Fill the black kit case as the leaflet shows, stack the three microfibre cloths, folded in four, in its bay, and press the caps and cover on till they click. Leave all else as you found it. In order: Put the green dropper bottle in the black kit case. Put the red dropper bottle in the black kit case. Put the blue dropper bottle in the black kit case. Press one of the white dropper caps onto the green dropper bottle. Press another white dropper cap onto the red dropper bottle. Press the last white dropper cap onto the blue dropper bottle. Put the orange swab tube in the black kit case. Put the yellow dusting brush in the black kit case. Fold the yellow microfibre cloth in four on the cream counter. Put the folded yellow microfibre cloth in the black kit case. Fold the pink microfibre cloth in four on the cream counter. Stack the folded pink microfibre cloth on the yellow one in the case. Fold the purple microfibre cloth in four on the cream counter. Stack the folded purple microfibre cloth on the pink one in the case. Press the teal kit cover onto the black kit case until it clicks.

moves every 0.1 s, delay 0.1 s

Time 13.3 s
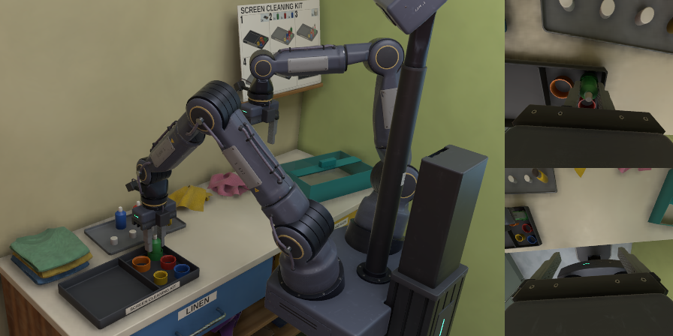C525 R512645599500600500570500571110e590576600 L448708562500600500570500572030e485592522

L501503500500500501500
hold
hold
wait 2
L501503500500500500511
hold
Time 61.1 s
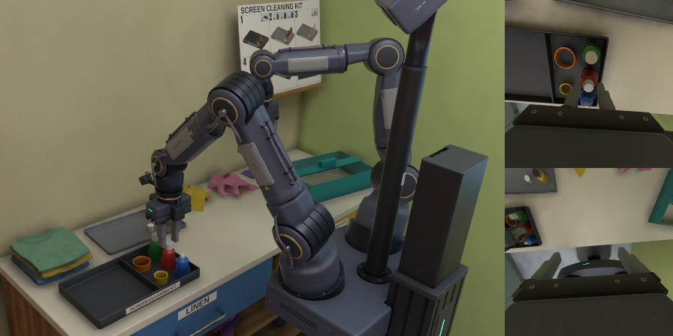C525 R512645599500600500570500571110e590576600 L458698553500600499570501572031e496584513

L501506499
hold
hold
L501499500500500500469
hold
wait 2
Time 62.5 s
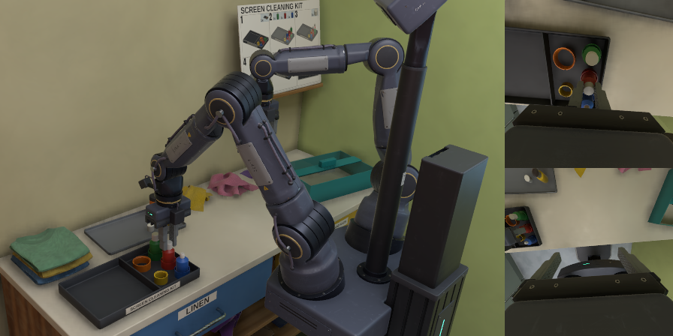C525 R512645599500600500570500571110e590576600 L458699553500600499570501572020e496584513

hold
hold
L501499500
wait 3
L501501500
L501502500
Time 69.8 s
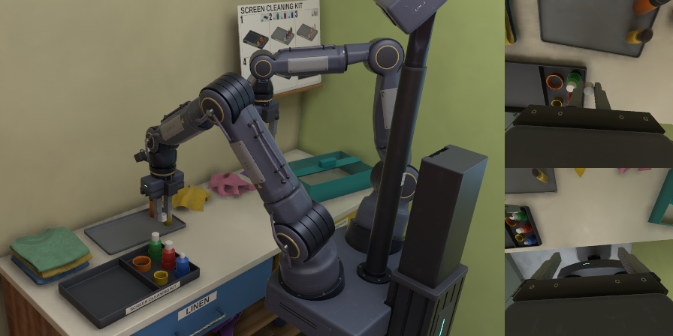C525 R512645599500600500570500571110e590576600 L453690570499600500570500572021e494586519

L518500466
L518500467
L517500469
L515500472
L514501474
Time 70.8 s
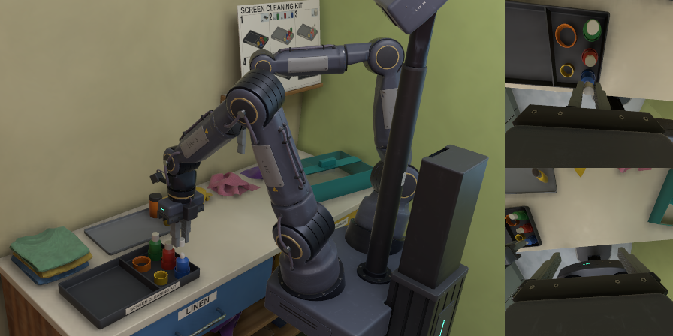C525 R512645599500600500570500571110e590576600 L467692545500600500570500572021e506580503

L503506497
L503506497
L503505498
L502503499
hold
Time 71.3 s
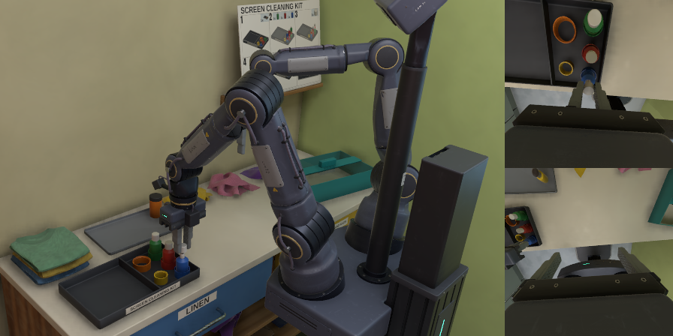C525 R512645599500600500570500571110e590576600 L468695544500600500570500572021e505580503

hold
hold
L500500500
L500502500
L500504500
L501505499
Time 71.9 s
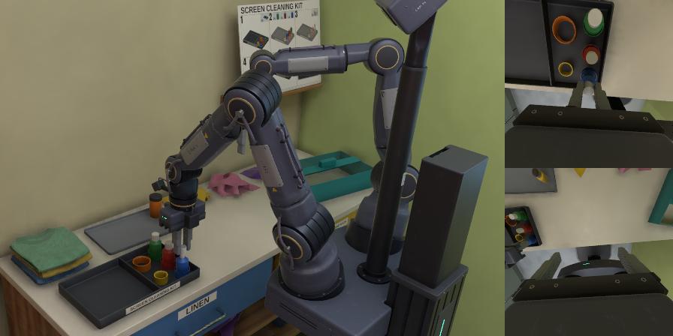C525 R512645599500600500570500571110e590576600 L468696544500600500570500572021e504580504

L501505499
L501505500
L501504500
L501504500
L501504500
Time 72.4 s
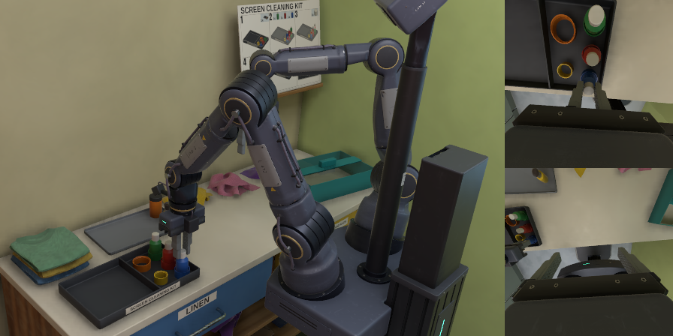C525 R512645599500600500570500571110e590576600 L468699543500600500570500572021e502581506

L502505500
L501506500
L501507500
L501508499
L502509499
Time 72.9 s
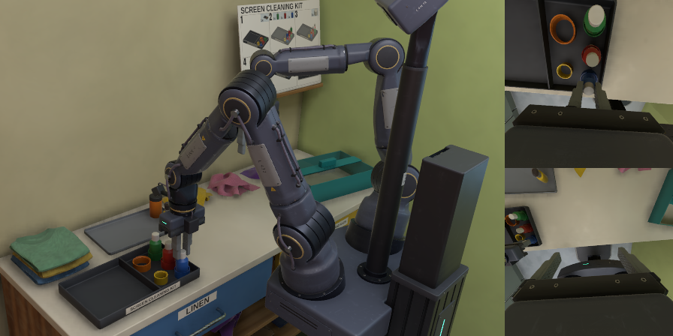C525 R513645599500600500570500571110e590576600 L468700544499600500570501572021e502581506

hold
hold
L502506499
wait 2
L502504499
L502503499
L502500499
L502497499
L502496500
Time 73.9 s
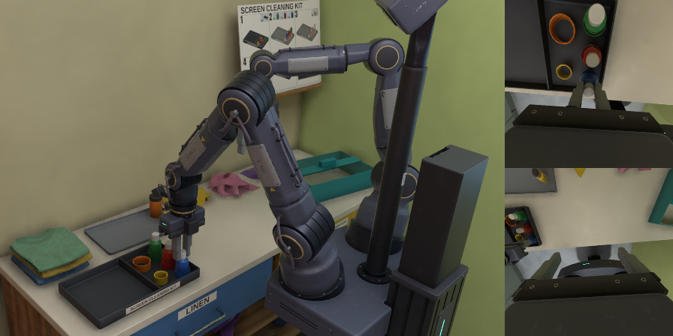C525 R512645599500600500570500571110e590576600 L468700543500600500570500572021e502581506

L502495500
L501496500
hold
hold
hold
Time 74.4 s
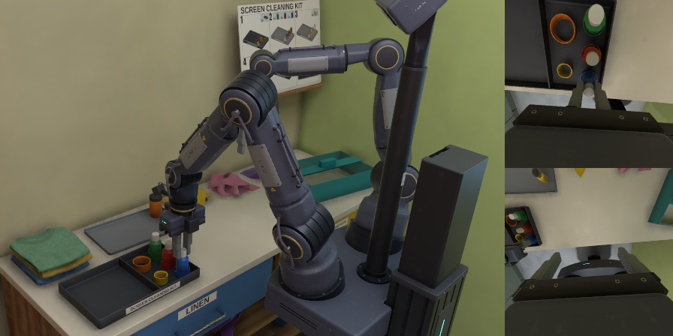C525 R512645599500600500570500571110e590576600 L468699543500600500570500572021e503581505

L501501500
L501502500
L501503500
L501502500500500500515
hold
hold
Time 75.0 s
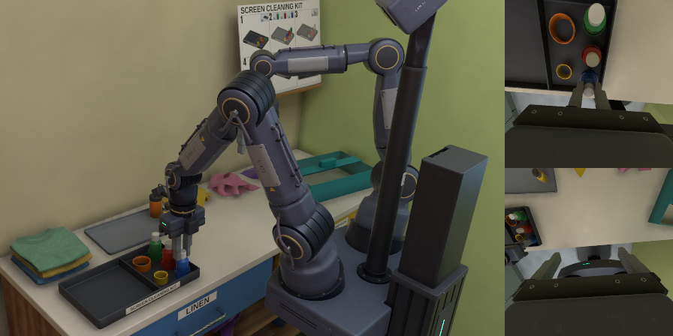C525 R512645599500600500570500571110e590576600 L468700543500600500570500572021e502581506

hold
hold
hold
hold
L501493500
L501486501
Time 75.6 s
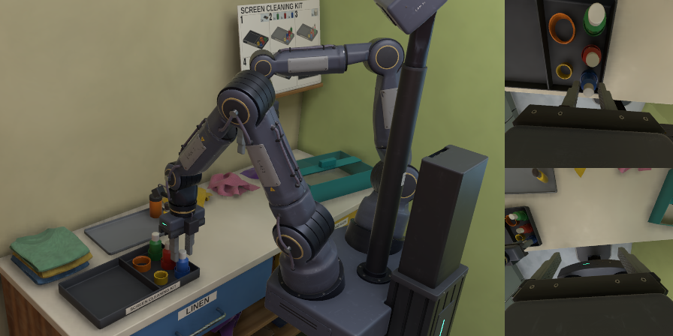C525 R512645599500600500570500571110e590576600 L468700543500600500570500572036e502581506

L501481503
L500481505500500500517
L498485508
L497491512
L495495518
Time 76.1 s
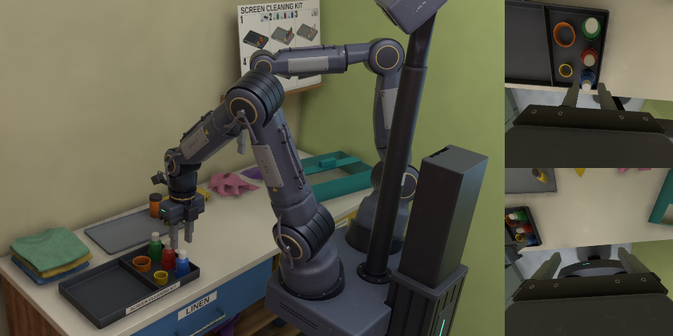C525 R512645599500600500570500571110e590576600 L467692547500600500570500572046e505580504

L493495524
L491495530
L489496534
L488497537
L488497539
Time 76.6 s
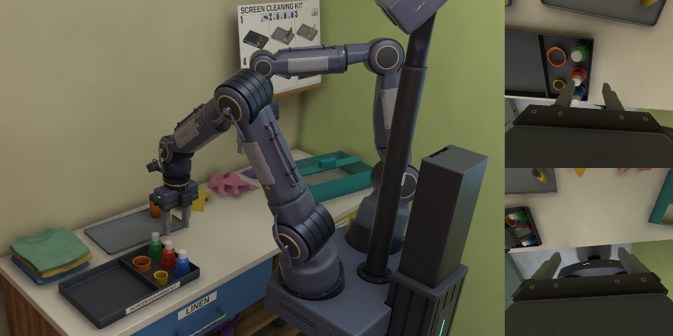C525 R512645599500600500570500571110e590576600 L461690563500600500570500572053e498583514

L488497539
L488497539
L488498538
L489499536
L489499535
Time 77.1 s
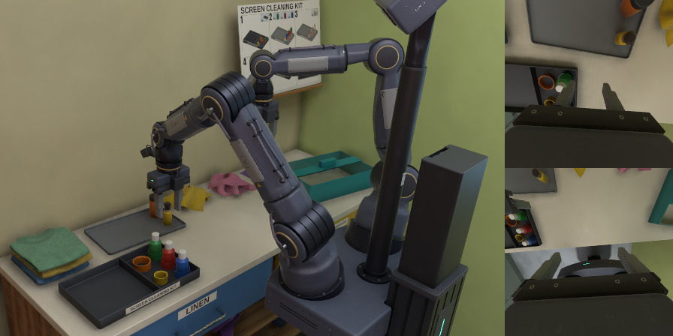C525 R512645599500600500570500571110e590576600 L454689583500600499570500572053e491589528

L490499534
L490500534
L489501536
L489502536
L490502536
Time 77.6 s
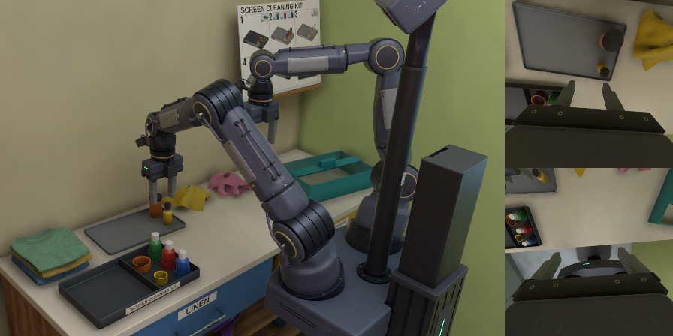C525 R512645599500600500570500571110e590576600 L447690601500600499570500572053e486598542

L491502533
L492503528
L493503523
L494504517
L495505512
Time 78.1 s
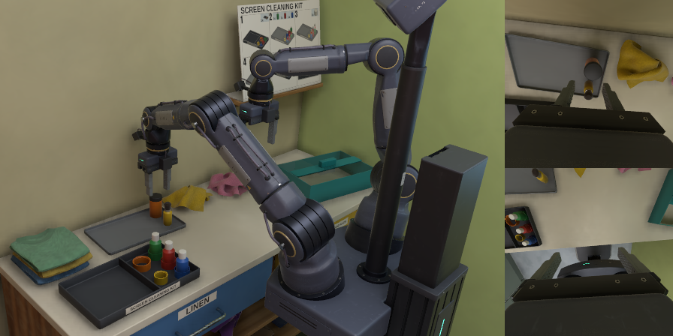C525 R513645599500600500570500571110e590576600 L442692616500600500570500572053e483608554

L496508508
L497510506
L498512505
L499514503
L499514501
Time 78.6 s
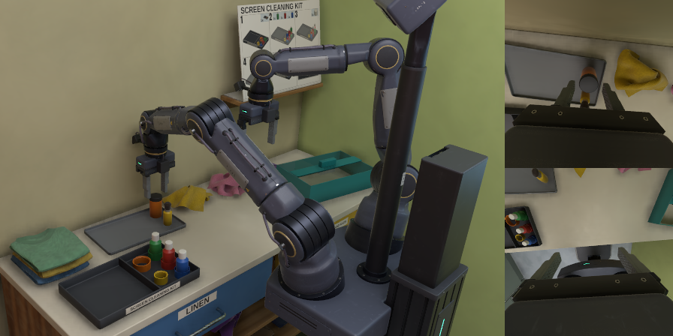C525 R513645599500600500570500571110e590576600 L440698619500600500570500572053e482613557

L500514500
L500514500
L501514500
L501512500
L501510499
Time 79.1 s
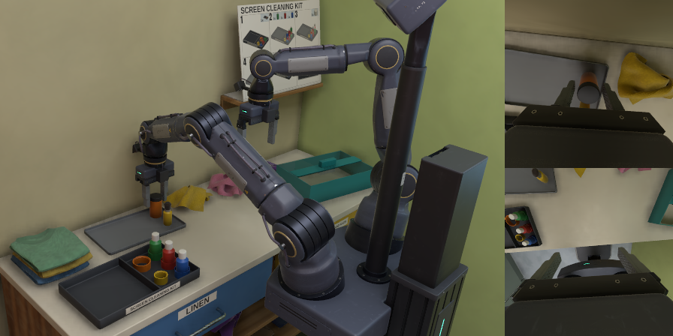C525 R513645599500600500570500571110e590576600 L440705619500600500570500572053e481616559

L501507499
L501503500
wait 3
L501499499500500500494
hold
hold
L501499500
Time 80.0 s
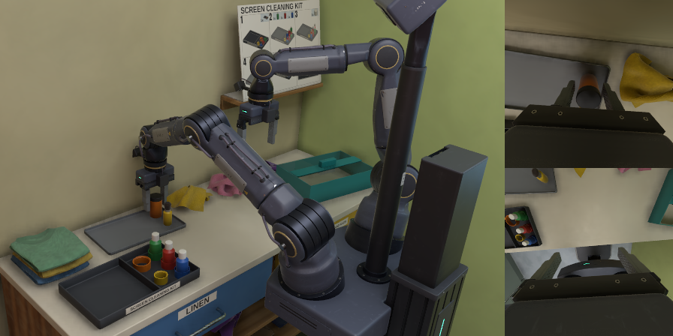C525 R513645599500600500570500571110e590576600 L440707619500600500570500572053e480617559

hold
L501499500500500500494
hold
L501499499500500500494
hold
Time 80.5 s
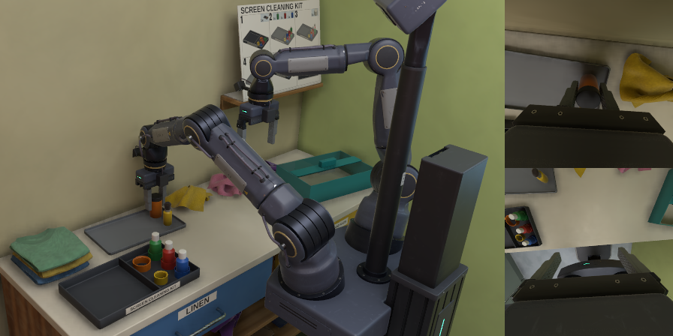C525 R513645599500600500570500571110e590576600 L440707619500600500570500572038e480617559

L501499500500500501494
L501498500
L501495499500500500494
L500490498
L499485497
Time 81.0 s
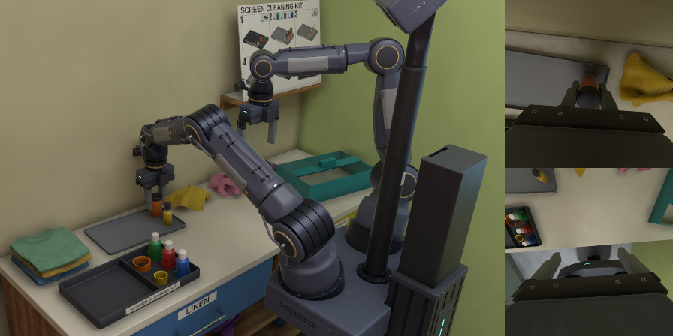C525 R513645599500600500570500571110e590576600 L440706619500600499570501572038e481616559

L499483497
L498483496
L497485493
L494486488
L491487480
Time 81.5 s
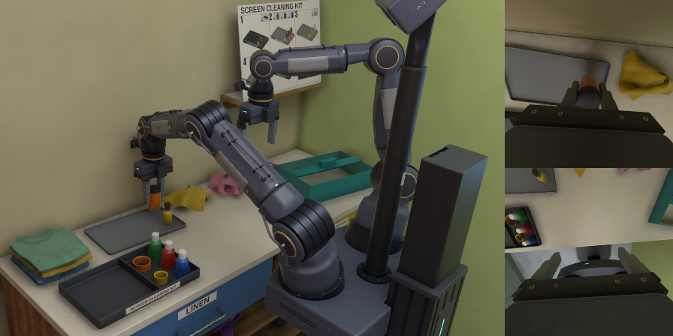C525 R513645599500600500570500571110e590576600 L438698617500600500570500572038e481612555

L488488473
L485488466e492489475
L485489463
L486491461
L490494463
